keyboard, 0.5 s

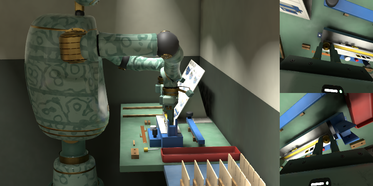R 122 503 1727, -1 100 0, -24 0 -97, 24. L 113 502 1965, 0 100 1, 7 1 -100, 24. Base. Camera 1425, 0 21 98, 100 1 0

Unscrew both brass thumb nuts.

R> q45 z11 L> w1 q45 z11
